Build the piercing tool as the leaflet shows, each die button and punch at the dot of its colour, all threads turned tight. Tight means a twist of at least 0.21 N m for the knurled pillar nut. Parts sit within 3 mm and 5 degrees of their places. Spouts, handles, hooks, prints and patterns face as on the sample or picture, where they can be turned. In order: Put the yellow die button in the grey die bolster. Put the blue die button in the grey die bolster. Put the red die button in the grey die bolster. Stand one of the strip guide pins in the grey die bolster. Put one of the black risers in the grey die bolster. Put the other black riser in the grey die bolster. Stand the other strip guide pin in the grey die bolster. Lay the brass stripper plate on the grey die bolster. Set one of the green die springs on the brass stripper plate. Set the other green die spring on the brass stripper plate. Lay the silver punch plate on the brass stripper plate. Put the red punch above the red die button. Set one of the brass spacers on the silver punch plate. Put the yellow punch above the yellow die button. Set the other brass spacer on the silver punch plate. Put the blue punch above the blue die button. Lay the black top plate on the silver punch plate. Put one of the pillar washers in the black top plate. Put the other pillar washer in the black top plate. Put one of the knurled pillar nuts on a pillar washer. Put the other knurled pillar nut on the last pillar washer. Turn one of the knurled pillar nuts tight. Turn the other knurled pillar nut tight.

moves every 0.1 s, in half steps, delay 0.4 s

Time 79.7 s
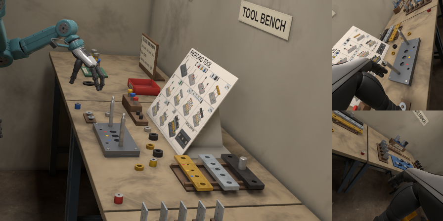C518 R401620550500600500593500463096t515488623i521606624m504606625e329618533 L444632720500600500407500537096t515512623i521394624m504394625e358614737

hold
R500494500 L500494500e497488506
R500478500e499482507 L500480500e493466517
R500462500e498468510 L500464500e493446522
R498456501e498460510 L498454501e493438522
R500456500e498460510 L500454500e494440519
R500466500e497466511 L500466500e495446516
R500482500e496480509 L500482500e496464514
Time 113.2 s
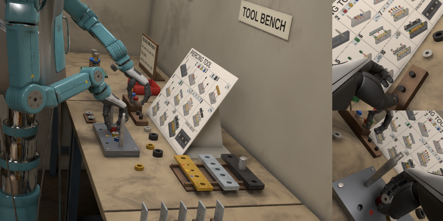C518 R476660693503600498589498546016t514530624i523561625m507560625e412620623 L494653756500600500400500498027t515474624i524431626m506432625e426582811

hold
R499500498
R499494498
R500490500
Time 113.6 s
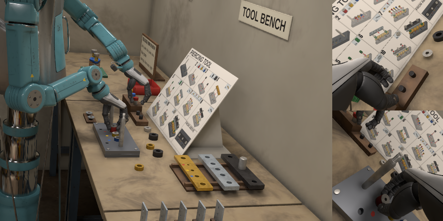C518 R476661693503600498593498536016t514530624i524561625m507560625e411620624 L494653756500600500400500498027t515474624i524431626m506432625e426582811

R500486500
R500488500
hold
hold
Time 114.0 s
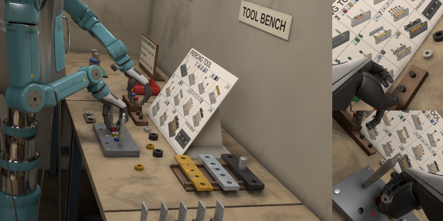C518 R476660693503600498593498536016t515530624i524561625m506560625e411620624 L494653756500600500400500498027t515474624i524431626m506432625e426582811

R496502502500500504500
R496506502501500506500
R499508503500498504500
R503506501501494502500
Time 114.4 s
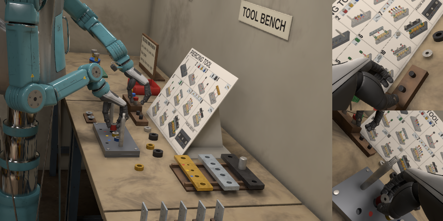C518 R476658693503600498593498536016t515530625i524561625m506560625e411620624 L494653756500600500400500498027t515474624i524431626m506432625e426582811

R502504499500484500500
R504502498500472500500e528494467
R504502500500466500500
R504502498500464500500
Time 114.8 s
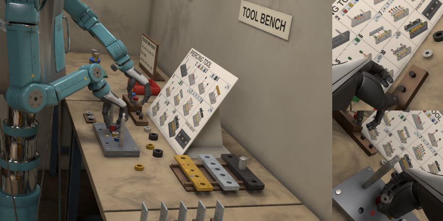C518 R476659693500600498593501537016t515530625i524561625m506560625e412620625 L494653756500600500400500498027t515474624i524431626m506432625e426582811

R500502500500462500500
R500502500500462500500
R500504500501464502500
R498504501501464502500
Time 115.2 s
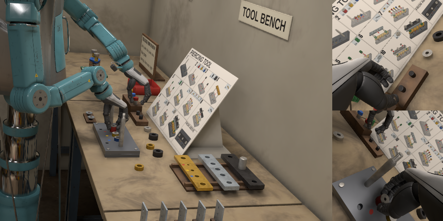C518 R476660693500600498585501553016t515530625i524561625m506560625e417619620 L494653756500600500400500498027t515474624i524431626m506432625e426582811

R498504501500462500500
R500504500500464500500
R500502500501478502500
hold
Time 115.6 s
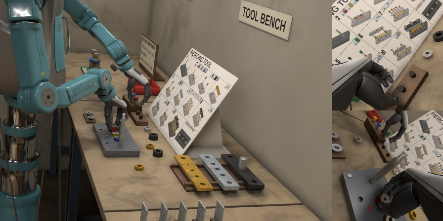C518 R476661693500600498567501574016t516530625i524561625m506559625e424616613 L494653756500600500400500498027t515474624i524431626m506432625e426582811

hold
Rt499510497i499496499m500494498 L504514495
Rt499503499i500499499m500498499 L508528489
R498500501t500499500i500501500m500501500 L510536488
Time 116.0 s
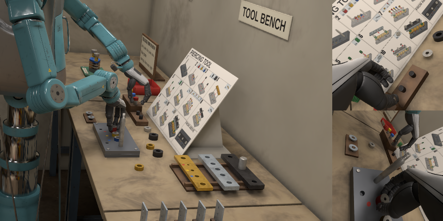C518 R476661693501600498548501587016t517529625i524562625m506559625e431612609 L494653756500600500400500498027t515474624i524431626m506432625e426582811

R498496501t500499500i500501500 L510536490t500498500i500504499m500502500
R500482500t500498500i500502500m500502500 L507532492t500496500i500507499m500505500
R499468498503500501500t500498500i500503500m500502500 L503526496i500506500
R493472488t500496500i500504500m500503500 L500514500t500496500i500504500m500505500
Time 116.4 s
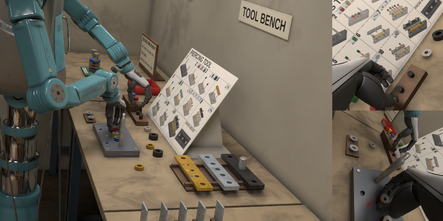C518 R476661693500600498548501588017t517529625i524562625m506559625e431612609 L495656755500600500400500498027t515474624i524431626m506432625e427584809

R489486479t500498500m500505500 Lt500497500i500504500m500505500
R489500479t499500500 Lt500497500i500505500m500505500
R492504484m500503500 Lt500496500i500505500m500505500
R495508491t499501500 Lt500496500i500505500m500505500
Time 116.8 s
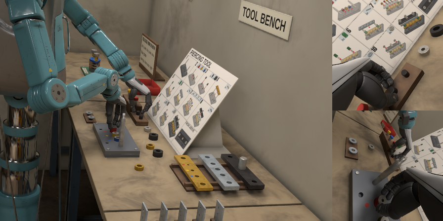C518 R476657693500600499548501588021t517527625i524564625m506562625e431612609 L496663753500600500400500498019t515471624i524437625m506436625e428588806

R498510496t499501500 Lt500501500i500501500m500505500
R500512500 Lt500496499i500502499m500502499
R500514500 Lt501490497i499504498m500503498
R499518498 Lt501489497m500502498
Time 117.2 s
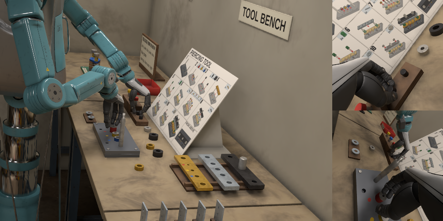C518 R474656689500600499548501588027t516525625i524567625m506567625e429611604 L496663753500600500400500498011t515468624i524442626m506441625e428588806

R500520496
R499524494i500504502m501503502 Li499505499m500505498
R495528491
R494532489496500502500i500506502m501505503
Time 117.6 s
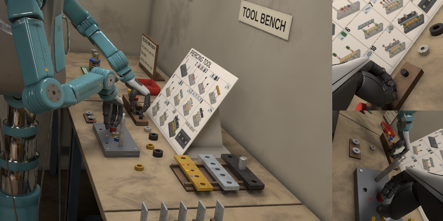C518 R474657689500600500548500588025t515526625i524565625m506566624e429611604 L496663753500600500400500498009t515467624i524444625m506443626e428588806

R492532489
hold
Rm500503502
Rm500503502
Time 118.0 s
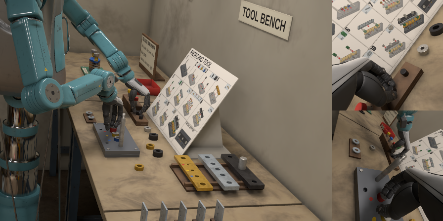C518 R474658689501600501548498588025t515526625i524566625m507566624e428611604 L496663753500600500400500498008t516466624i524444626m507443625e428588806

hold
Rm500504502 L500498500
R496516493 L502486499
R496508493 L503472496
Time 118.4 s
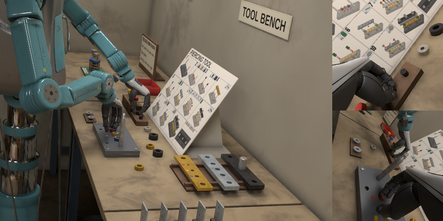C518 R473659689502600502548497588026t515526625i524567626m507567625e427611603 L496663753500600500400500498008t515467624i524444626m507443625e428588806

R495496496 L504460482500502500500
R501486497t500498500i500503500m500504502 L505456463500506500500e524488494
R521480505501504506500t500492500i500507499m500509500 L505444441500510500500
R545480512505510509500t500489500i500509499m500509499 L502432427500514500500
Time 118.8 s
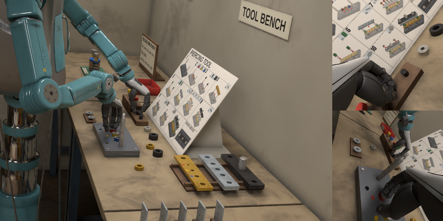C518 R473659689502600502548497588027t515526625i523568626m506568625e427611603 L496662753500600500400500498008t515467624i524444626m507443625e428588806

R569482511507518514500i500506499m500506498 L495428421501518502500
R587486506511522517500i500503500m500502499 L488430418500518500500
R596492492515526519500m500500499 L480434415500518500500
R596498476517526518500 L472440413498518501500e543496461
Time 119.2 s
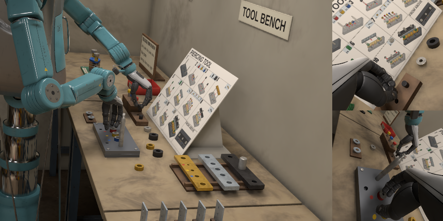C518 R474657688499600501549500587034t515524625i524572626m507573627e429611604 L497652746500600500400500502008t515467624i524444626m507443625e432586806

R590506461518526517500 L465446412500518500500
R584510449517528516500 L458454412500518500500
R574514434517528516500 L449470412501518502500
R562514424519526515500 L439488415501518502500
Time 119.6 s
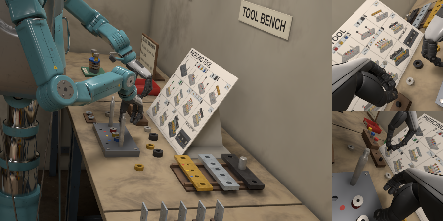C518 R491654690487599509562501579048t515515625i524579625m507579625e438609609 L495637729500600500401500515008t515467624i524444626m507443625e440586799

R548514420518526513500 L433516425498518501500
R536510422516524509500 L431546439498518501500e493532461
R521508437510514506500 L436570461500518500500e481532481
R511502456 L444586480500518500500e469534496
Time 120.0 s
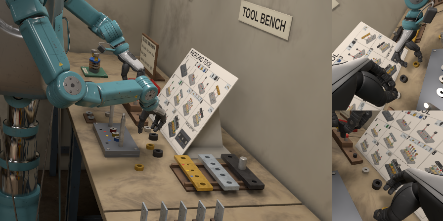C518 R509655680478594525576500565049t515515625i524579625m507579625e444606610 L486627710500600500404500528008t515467624i524444626m507443625e449587788

R504500478 L454594495498514501500e462532509
L466590504498510501500t501489497i499505498m499505497e464526512
L479570507t501488497i499506498m499506497e472520508
L488546504500502500500e481512503
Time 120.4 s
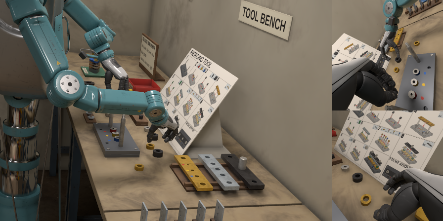C518 R517657665476588540585500552049t515515625i524579625m507579625e444604605 L472636696500600500409500541008t515467624i524444626m507443625e448594780

L494524501500502500500t501487496i498507497e491506500
hold
hold
hold
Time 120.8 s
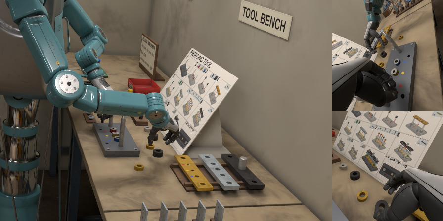C518 R518657662476588540585500552049t515515625i524579625m507579625e444604604 L465654696500600500412500547007t516466624i524444626m506443625e441599781

L502502499503500485500
L502506499506500472500
L499508498505500479500
L499506498
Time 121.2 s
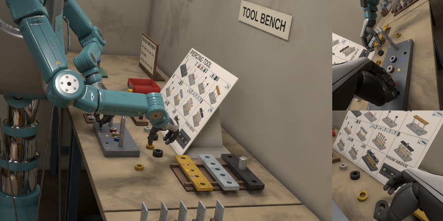C518 R518657662476588540585500552049t515515625i524579625m507579625e444604604 L464657696500600500412500548007t515466624i524444625m506443625e440600781

L500506500
L501508502
L500508500
L500506500
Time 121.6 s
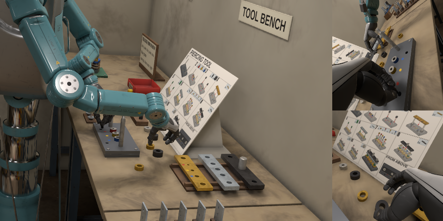C518 R518657662476588540585500552049t515515625i524579625m507579625e444604604 L465658696512599503413509548007t515466624i524444625m506443625e437603780

L500506500
L498506501500500500500
hold
hold
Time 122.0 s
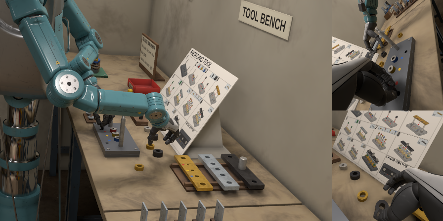C518 R518657662476588540585500552049t515515625i524579625m507579625e444604604 L465659696513599503413510548007t515466624i524444625m506443625e437603779

Lt501491497i499505498m500504498
L501504502t500497499i500502499m500501499
Lt500501500i500499500m500499500
L501498502499500503500t500501500i500498500m500498500
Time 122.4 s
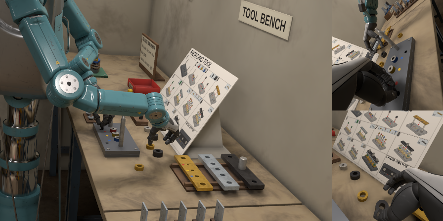C518 R518657662476588540585500552049t515515625i524579625m507579625e444604604 L465659696513599503413510548007t515466624i524444625m506444625e437603779

L501486502497500515500t500502500i500498500m500498500
L501472502493500526500t500502500i500498500m500497500
L494474506495500521500t500503500i500497500m500497500e518480513
L486486507t500501500i500496500m500497500e506490511
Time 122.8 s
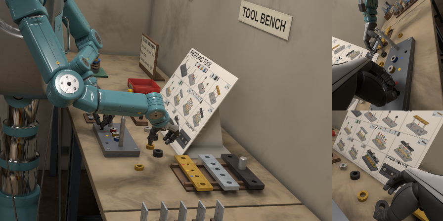C518 R518657662476588540585500552049t515515625i524579625m507579625e444604604 L465659696513599503413510548009t515467624i524443625m506443624e437603779

L488496507e499498507
Lt500499500m500498501e499500503
L500500500
hold
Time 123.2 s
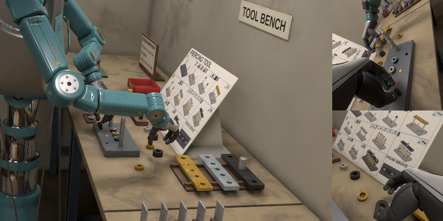C518 R518657662476588540585500552049t515515625i524579625m507579625e444604604 L464655696500600500412500548015t515470624i524440625m506440625e439600782

R500504500
R503514501 L495502503
R503526501t500504500i500497500m500498500 L491506505
R504534500t500506500i500495500m500496500 L493510504
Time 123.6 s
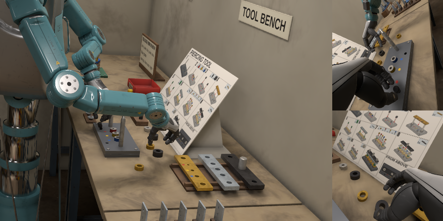C518 R518657662476588540585500552049t515515625i524579625m507579625e444604604 L462654697500600500412500548017t515470624i524437625m506437625e439600783

R504536503i500495500m500495500 L496510502
R503532501t500505500i500495500m500496501 L500510500
R500526500t500505500i500495500m500496501 L500512500
R500514500t500505500i500495500m500495500 L500514500
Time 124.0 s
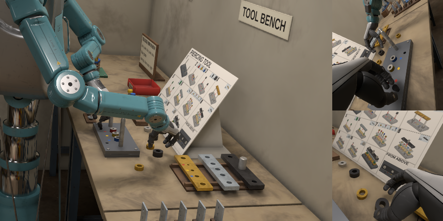C518 R518661662475588540585500552046t515517625i524577625m507578625e444604606 L461655698500600500412500548017t515469624i524437625m506437626e439600783

Rt500505500i500495500m500494500 L499518503
Rt499499500i500499500m500494500 L498520505i499499501
Rt500503499i500498499m500499499 L497522506
Rt500509498i499496499m500498499 L496518505
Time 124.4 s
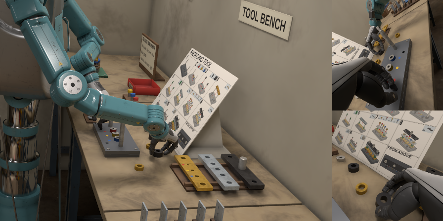C518 R519667662476588540585500552034t516523625i524571625m507573626e445605610 L461657697500600499412500548017t515469624i524438625m506437626e438601783

Rt501515497i499494499m499496498 L497512504
Rt501515496m499494498 Li500501500
Ri499493498
Ri499492498m500493498 L500502500i501501499
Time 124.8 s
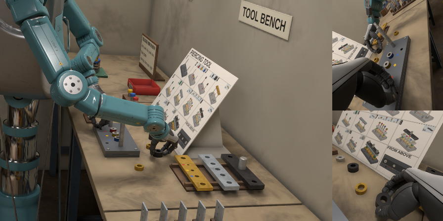C518 R519667663476588540585500552031t516523625i524569625m507570625e446605610 L461660698500600500412500548018t515470624i523436626m506437626e437602783

Rt501513497
hold
L500500500
L500498500
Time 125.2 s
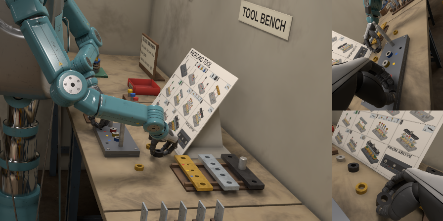C518 R519667662476588540585500552029t515525624i524569625m506570625e445605610 L460661698500600500412500548018t515470624i523437626m506437626e436602783

L502490499
L505482497
L509480495
L511484494
L507492496
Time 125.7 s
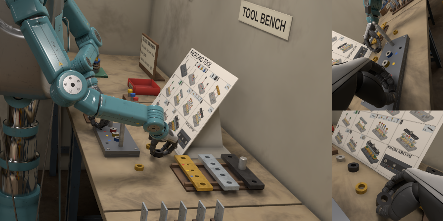C518 R519667662476588540585500552029t515525624i524569625m507570625e445605610 L460662698500600500412500548018t515470624i524437625m506437626e436602783

hold
hold
hold
hold
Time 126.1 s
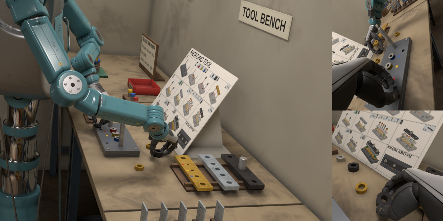C518 R519667662476588540585500552029t515525624i524569625m507570625e445605610 L462658698500600500412500548017t515470624i524437625m506437626e437601783

L500486500
L500472500
L500468500e513488502
Rt501512498i499493499m500495499 L500474500
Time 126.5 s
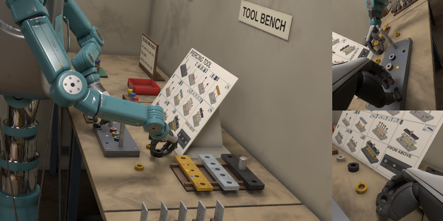C518 R519667662476588540585500552029t515525624i524569625m507570625e445605610 L462658698500600500412500548017t515470624i524437625m506437626e438601783

Rt501514497m500494499 L500486500
hold
Ri499493498
Rm499494498
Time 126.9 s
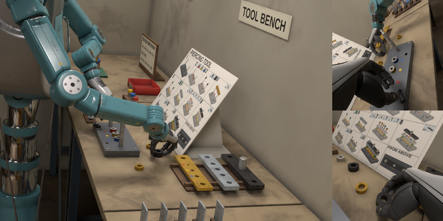C518 R519667662476588540585500552029t515525624i524569625m507570625e445605610 L462652697500600500412500548017t515470624i524437625m506437626e439600783

Li499499501
Lt500504501i499493502m500504497
Lt500517502i498480503m499515485
Lt500532501i495467500m499518468
Lt500536498i495467497m500514459
Lt500527497i494477496m501506469
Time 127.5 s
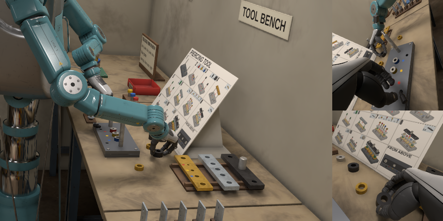C518 R519667662476588540585500552029t515525624i524569625m506569625e445605610 L462651698500600500412500548018t515470624i524436626m506437626e440599783

Li495489497m501501485
Li497497499m501501494
Lm500499495
hold
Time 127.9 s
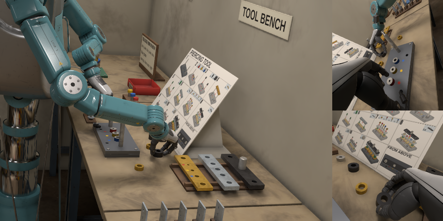C518 R519667662476588540585500552029t515525624i524569625m506569625e445605610 L462651698500600500412500548059t515503625i519401626m505457587e440599783

Lm500499498
L500500500502502499500t500492502i500503501
L500500500504508498500t500486502i500508502
L498500501504514495500t501484501i500511501
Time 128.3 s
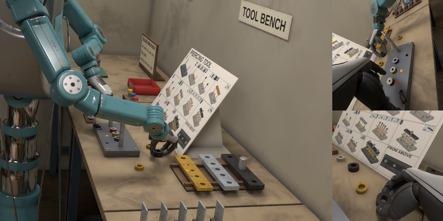C518 R519667662476588540585500552029t515525624i524569625m506569625e445605610 L462651697500600500412500548071t515512623i515395624m506457575e440599783

L496500502508522494500t500488500i500513500
L494500501511530492500t500490500i500511500
L494500501512534489500t500488500i500512500
L495500503512534489500t500486500i500513500
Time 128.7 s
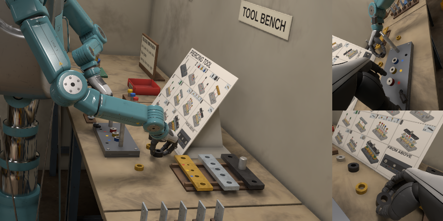C518 R519667662476588540585500552029t515525624i524569625m506569625e445605610 L462651698501600502414500552059t515502625i515400625m506456574e440599783

L495500503512534489500t500488500i500511500e522478502
L495500503511534487500t500491500i500512500
L495500503509534486500t500501500i500502500
L493500504509534486500t500496499i500507499m500500498
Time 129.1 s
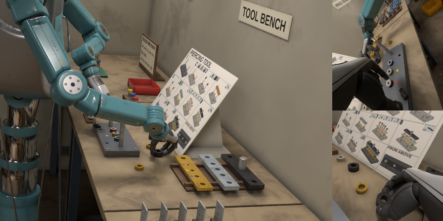C518 R519667662476588540585500552029t515525624i524569625m506569625e445605610 L461651698509599508428501569036t515487625i515416626m506456574e443596784

L493500504509534486500t500498500i500504500m499500500
L495500503508534485500t500498500i500503500m500501500
L495502503506534486500t500493499i500507499m500500499e512480510
L493502504505534484500t500499500i500501500m500500501
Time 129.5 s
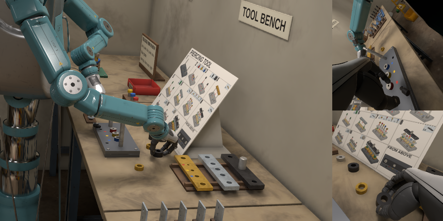C518 R519667662476588540585500552029t515525624i524569625m506569625e445605610 L460651699521597513448500585023t515479625i515427626m506456574e446592785

L494502506503534485500t500495499i500505499m500499500
L494502506503534485500t500502500i500498500m500500501
L494500506501534484500
L494500506501534484500
